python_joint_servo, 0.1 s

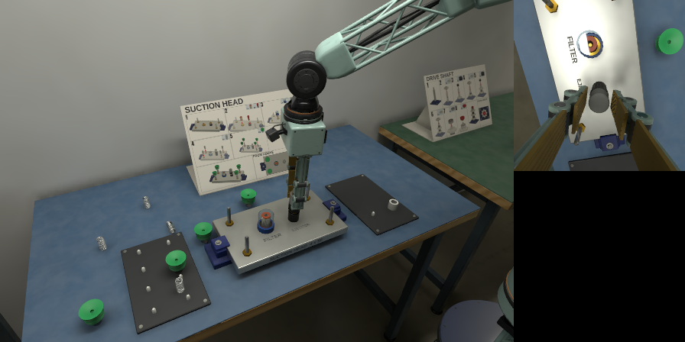R joints 35 37 86 0 57 166, 727 -480 131, 0 0 -100, -35 -94 0, 43. Torso joints 24. Base. Camera 1161 93 707, -39 -72 -57, -88 47 1
arm.servo_j([0.604, 0.653, 1.501, 0.002, 0.992, 2.893])
arm.gripper.move(0.043)
torso.move(0.024)
base.move(0.000, 0.000, 0.000)

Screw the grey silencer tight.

arm.servo_j([0.604, 0.653, 1.501, 0.002, 0.992, 2.819])
